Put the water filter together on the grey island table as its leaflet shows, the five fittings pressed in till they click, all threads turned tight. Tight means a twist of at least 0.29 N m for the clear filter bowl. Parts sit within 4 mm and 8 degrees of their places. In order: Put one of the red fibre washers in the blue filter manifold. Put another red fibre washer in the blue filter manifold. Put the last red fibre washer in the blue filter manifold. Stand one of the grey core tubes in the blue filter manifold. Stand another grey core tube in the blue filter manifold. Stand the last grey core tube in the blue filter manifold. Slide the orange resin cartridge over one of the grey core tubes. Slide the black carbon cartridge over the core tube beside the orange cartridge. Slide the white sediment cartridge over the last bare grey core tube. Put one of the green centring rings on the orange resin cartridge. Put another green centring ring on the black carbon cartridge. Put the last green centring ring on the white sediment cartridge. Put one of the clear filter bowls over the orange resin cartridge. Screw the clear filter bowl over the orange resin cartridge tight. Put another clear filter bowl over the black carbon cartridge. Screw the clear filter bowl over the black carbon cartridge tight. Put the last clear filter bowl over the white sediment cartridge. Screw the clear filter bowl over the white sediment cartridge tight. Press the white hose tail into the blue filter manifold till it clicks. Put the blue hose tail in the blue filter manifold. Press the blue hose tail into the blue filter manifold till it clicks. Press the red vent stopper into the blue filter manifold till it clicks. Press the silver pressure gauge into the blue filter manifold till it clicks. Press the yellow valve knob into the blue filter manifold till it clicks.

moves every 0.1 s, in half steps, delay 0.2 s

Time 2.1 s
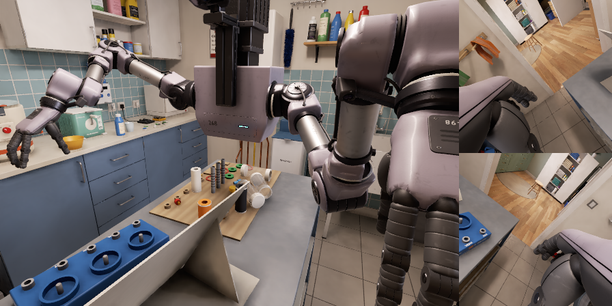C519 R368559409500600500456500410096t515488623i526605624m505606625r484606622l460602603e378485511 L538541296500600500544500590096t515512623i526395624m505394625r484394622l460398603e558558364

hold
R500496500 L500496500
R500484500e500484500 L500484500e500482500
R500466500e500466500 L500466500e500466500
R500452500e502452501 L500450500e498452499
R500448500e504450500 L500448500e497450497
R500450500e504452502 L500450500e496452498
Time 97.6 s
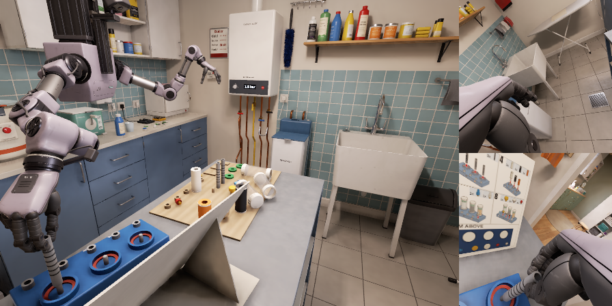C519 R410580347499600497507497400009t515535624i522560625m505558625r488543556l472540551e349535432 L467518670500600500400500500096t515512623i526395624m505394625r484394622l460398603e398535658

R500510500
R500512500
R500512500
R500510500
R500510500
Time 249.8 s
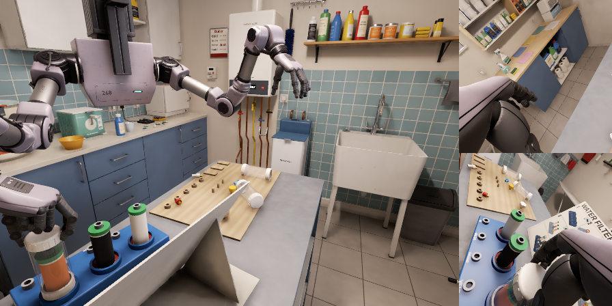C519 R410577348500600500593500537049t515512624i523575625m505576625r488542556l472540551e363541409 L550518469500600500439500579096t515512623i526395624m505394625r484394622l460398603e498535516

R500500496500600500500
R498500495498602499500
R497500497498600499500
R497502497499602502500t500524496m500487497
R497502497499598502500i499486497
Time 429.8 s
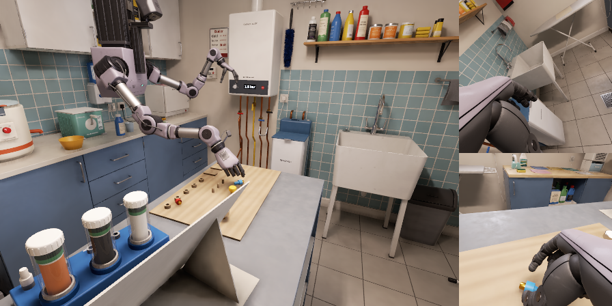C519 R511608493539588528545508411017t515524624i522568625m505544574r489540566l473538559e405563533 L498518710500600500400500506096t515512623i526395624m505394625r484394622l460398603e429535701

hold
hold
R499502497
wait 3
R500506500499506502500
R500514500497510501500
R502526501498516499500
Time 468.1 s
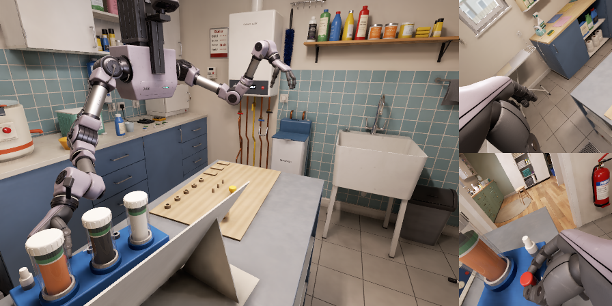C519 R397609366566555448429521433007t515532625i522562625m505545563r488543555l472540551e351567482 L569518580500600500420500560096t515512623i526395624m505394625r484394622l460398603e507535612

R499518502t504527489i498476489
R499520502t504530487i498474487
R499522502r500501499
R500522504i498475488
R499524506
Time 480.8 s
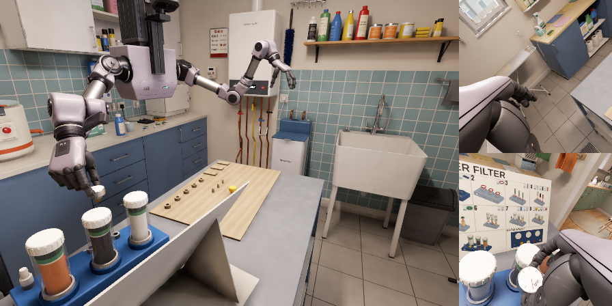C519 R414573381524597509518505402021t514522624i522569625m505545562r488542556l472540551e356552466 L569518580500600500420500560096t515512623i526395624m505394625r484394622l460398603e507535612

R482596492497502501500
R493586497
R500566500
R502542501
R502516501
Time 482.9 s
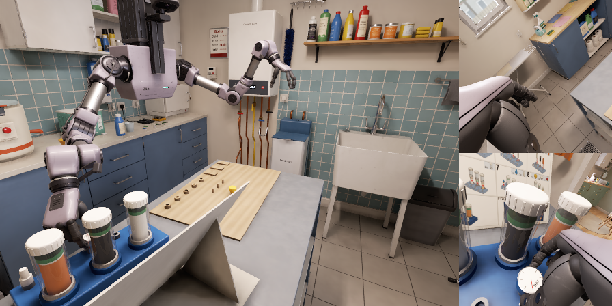C519 R408604377526596507516502401021t515520624i522568625m505545562r488542556l472540551e355559472 L569518580500600500420500560096t515512623i526395624m505394625r484394622l460398603e507535612

hold
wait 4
R500502500
R500504500
R500508500
R500508500
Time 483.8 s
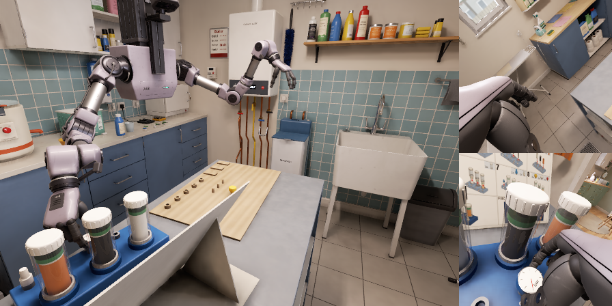C519 R408604377526596507516502401021t514521624i522569626m505545562r488543556l472541550e355559472 L569518580500600500420500560096t515512623i526395624m505394625r484394622l460398603e507535612

R500508500
R500506500
R500506500
hold
R500504500
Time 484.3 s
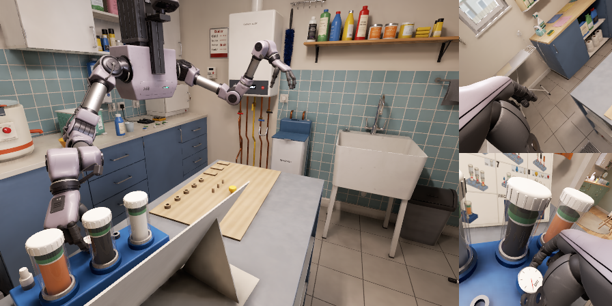C519 R408605377526596507516502401021t514521624i522569626m505545562r488543556l472541550e355559472 L569518580500600500420500560096t515512623i526395624m505394625r484394622l460398603e507535612

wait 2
R500506500t503529492i498474490
R499512502t503530491i498472489
R499518502t503531491
R499522502
R498524504
R497524505
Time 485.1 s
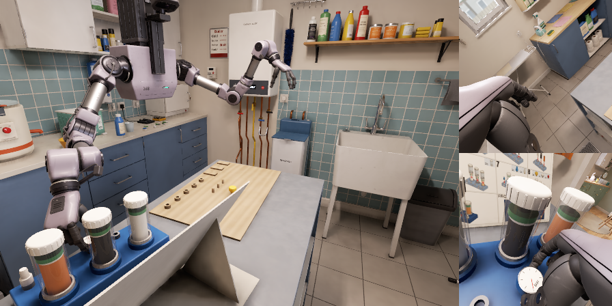C519 R408606377526596506516502401021t514520624i522567625m505545562r488543556l472541550e355559472 L569518580500600500420500560096t515512623i526395624m505394625r484394622l460398603e507535612

R497524507502502501500
R498524508
R498526508502500501500
hold
hold
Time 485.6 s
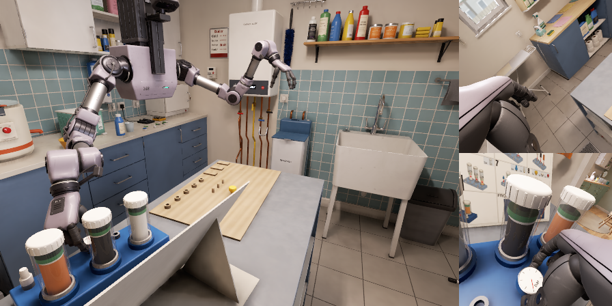C519 R408606377526596507516503401021t513520624i522567625m505545562r488543556l472541550e356559472 L569518580500600500420500560096t515512623i526395624m505394625r484394622l460398603e507535612

R498526508
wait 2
R498506504t504531491i498476491
R497508505t504529492i498477492
R498504504t504527493i498478492
R499498502t504526493i498479492
R499498502t504525494
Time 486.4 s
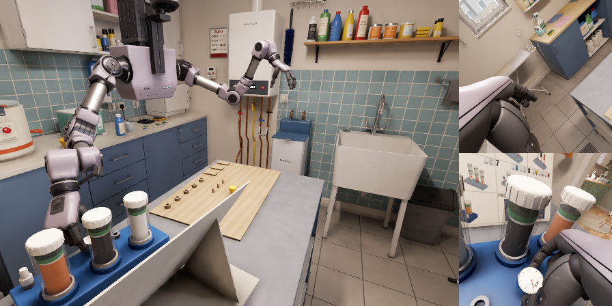C519 R408606377526596507516503401021t513520624i522567625m505545562r488543556l472541550e356559472 L569518580500600500420500560096t515512623i526395624m505394625r484394622l460398603e507535612

Rt504524494i498479493
R498498499t504523494
hold
Ri498479493
hold
Rt503522494
R500496500
R500492500
hold
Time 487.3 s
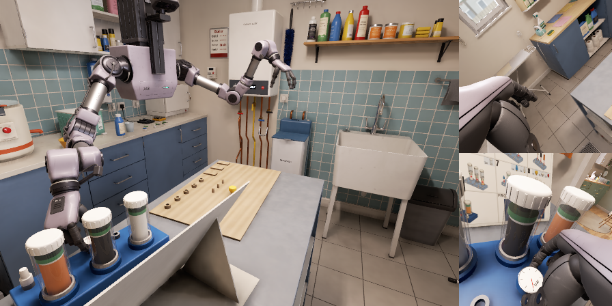C519 R408606377526596507516503401021t513521624i522568625m505545562r488543556l472541550e356559472 L569518580500600500420500560096t515512623i526395624m505394625r484394622l460398603e507535612

hold
hold
R500500500t504521495i498479493
hold
R500498500
hold
R500500500500500500500
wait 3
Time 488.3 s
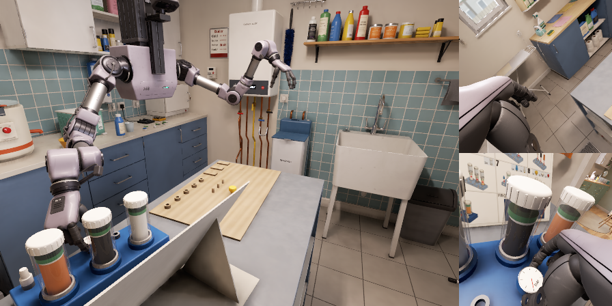C519 R408606377526596507516503401021t513521624i522569625m505545562r488543556l472541550e356559472 L569518580500600500420500560096t515512623i526395624m505394625r484394622l460398603e507535612

Rt503515497i499484495
R500496500t501504499i500495499
R498494499t500499500i500501500
hold
R501494498t500499500
R500498500i500501500
Rt500497500i500503500
Rt501496500i500505500m500499504r500498503l500499503
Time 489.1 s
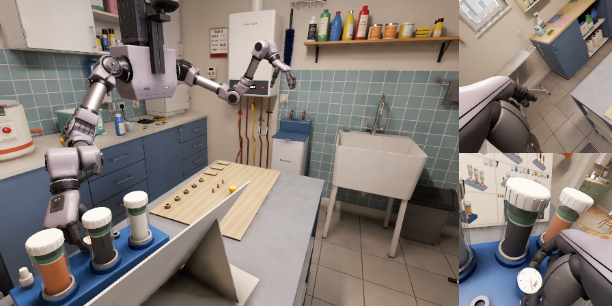C519 R408605377526596507516503401024t513519624i523571626m505545562r488543556l472541550e355559472 L569518580500600500420500560096t515512623i526395624m505394625r484394622l460398603e507535612

Rt502497500m500498507r500499505l500499504
Rt502499500m500498508r500499505l500499504
Rt501501500i500501500m500500506r500499506l500499505
Rm500501505
R500496500r500499504l500499504
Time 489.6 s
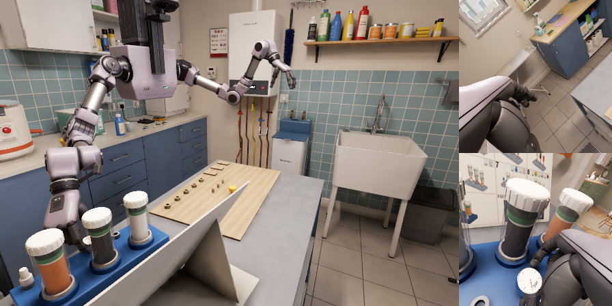C519 R408605377526596507516503401029t514515624i523575626m505543569r488542560l472539554e355559472 L569518580500600500420500560096t515512623i526395624m505394625r484394622l460398603e507535612

R500488500r500499502l500499502
R500474500m500500501
R500450500
R500428500t501502500i500498500
R501408498t501503500i500497500
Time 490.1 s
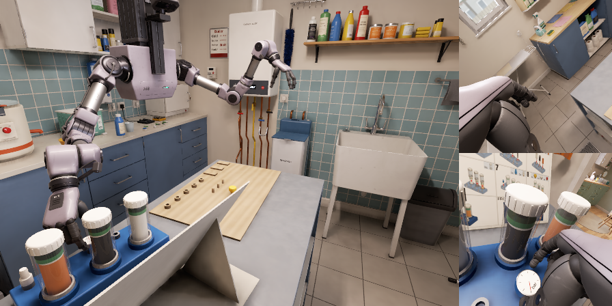C519 R408602377526596507516503401028t515516624i523576626m505544574r489540566l473538559e354558471 L569518580500600500420500560096t515512623i526395624m505394625r484394622l460398603e507535612

R502400501t501510499i499490499m500500498r500500498l500500499
R508400506502496501500t500501500i500499500m500500501r500500501l500500501
R518406517501492503500t499500500m500500501r500500501l500500501
R538422533499486506500m500500501
R555442548497482507500t500499500
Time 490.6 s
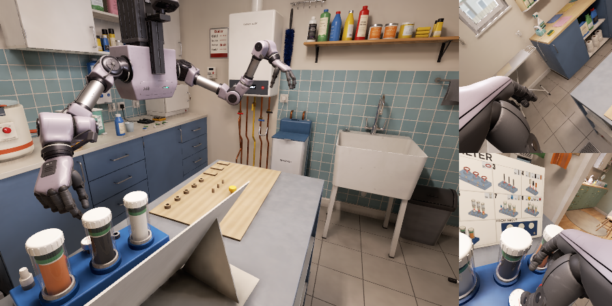C519 R408579378526596507517503401019t516523624i522569625m505543573r489540565l473538559e350552467 L569518580500600500420500560096t515512623i526395624m505394625r484394622l460398603e507535612

R571466561496476509500
R575484566498474510500
R573496562498476510500
R563498554496480509500
R545500541497484505500
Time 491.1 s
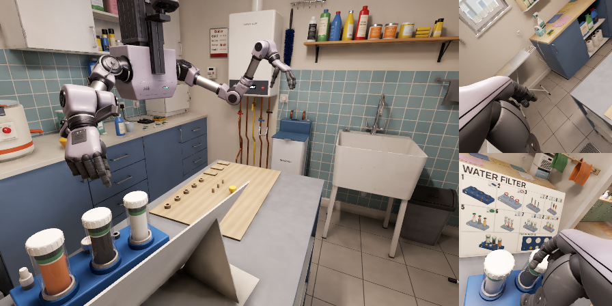C519 R423566390517598508533502406023t515520624i523573626m505543574r489540566l473538560e359554467 L569518580500600500420500560096t515512623i526395624m505394625r484394622l460398603e507535612

R525500523498490504500
R509500509
hold
hold
hold
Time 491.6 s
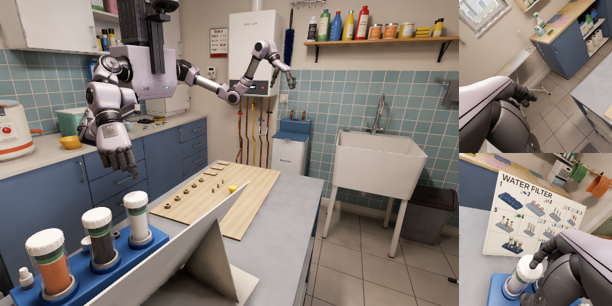C519 R433566399511599507544501410023t515520624i523573626m505543574r489540566l473538560e370558471 L569518580500600500420500560096t515512623i526395624m505394625r484394622l460398603e507535612

B500501501
B499510507
B497525519
R505504504 B495541531
B494551538
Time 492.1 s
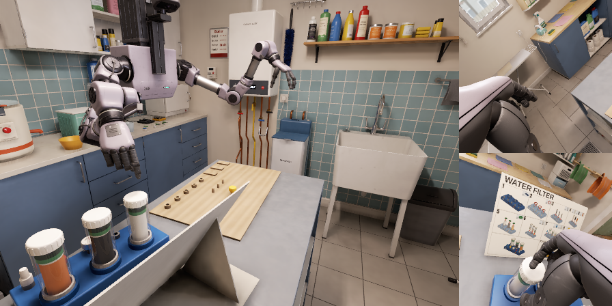C519 R436565401511599507545501411023t515520624i523573626m505543574r489540566l473538560e371558472 L570518584500600500419500559096t515512623i526395624m505394625r484394622l460398603e507535614

B493555542
B493554541
B494546536
B496533525
B498516513
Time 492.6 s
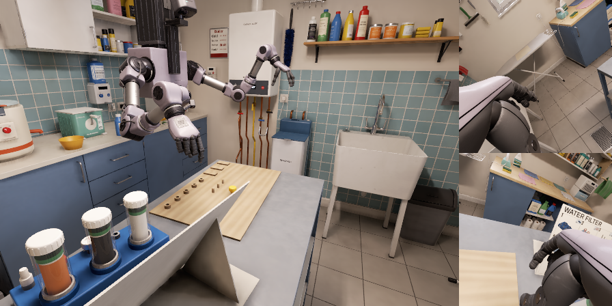C519 R475566435510599509557502418023t515520624i523573626m505543574r489540566l473538560e399558494 L582518635500600500412500547096t515512623i526395624m505394625r484394622l460398603e514535652

hold
hold
hold
hold
hold
